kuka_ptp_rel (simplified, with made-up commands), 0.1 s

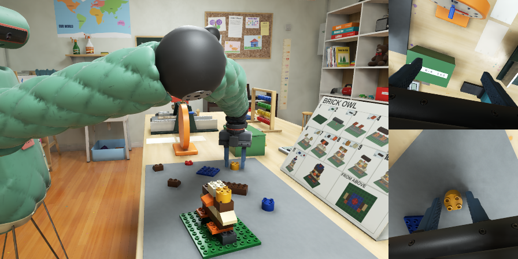R joints 109 28 -115 95 -74 73 3, 816 -61 27, 0 0 -100, 85 -52 0, 46. L joints 117 43 -99 89 -71 100 -134, 824 253 294, 0 0 -100, 0 100 0, 110. Torso joints 455. Camera 446 -894 358, 25 94 -22, 97 -26 -1

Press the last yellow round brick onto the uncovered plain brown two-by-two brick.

R: PTP_REL {A1 -0.04, A2 -0.07, A3 -0.01, A4 -0.06, A5 0.02, A6 0.04, A7 -0.01}
R: GRIP(6.1)
